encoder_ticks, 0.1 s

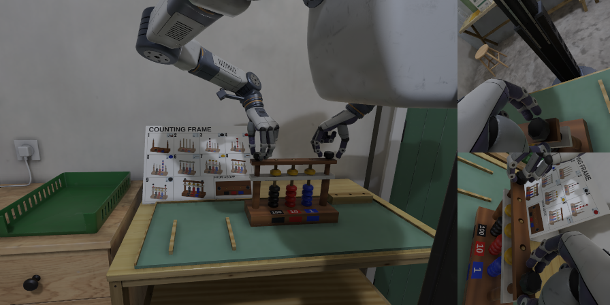R joints 73 54 -100 117 64 -38 10, 450 -116 222, 0 -1 -100, 49 87 -1, 38, tips 15 20 124, 23 73 125, 7 74 125, -10 40 66, -21 39 59. L joints 81 29 -103 83 119 -83 -111, 454 111 225, 0 1 -100, 94 35 0, 38, tips 15 -20 124, 24 -73 125, 6 -73 125, -10 -40 66, -21 -39 59. Torso joints 876. Base. Camera -254 295 411, 96 -13 -25, -13 -99 2
2883,2659,913,3383,2773,1611,2162,38,15,20,124,23,73,125,7,74,125,-10,40,66,-21,39,59,2965,2380,877,2998,3406,1100,787,38,15,-20,124,24,-73,125,6,-73,125,-10,-40,66,-21,-39,59,876,0,0,2048

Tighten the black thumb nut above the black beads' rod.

2940,2638,864,3311,3075,1632,1751,38,15,21,124,23,73,125,7,74,125,-10,40,65,-21,39,59,2958,2444,885,3048,3425,1212,934,38,15,-20,124,24,-74,125,6,-74,125,-10,-40,65,-21,-39,59,876,0,0,2048
